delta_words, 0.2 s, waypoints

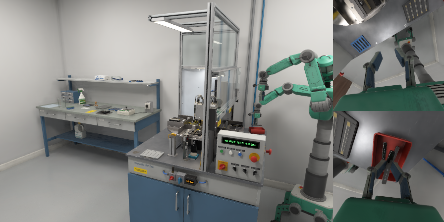R 992 687 2269, 0 100 0, 10 0 99, 14. L 835 329 1842, 0 100 0, 69 0 72, 35. Base. Camera 781, 0 23 97, 100 0 0

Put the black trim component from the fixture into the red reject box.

R right 0 tipaway 0 close 6 L right 0 B500500500
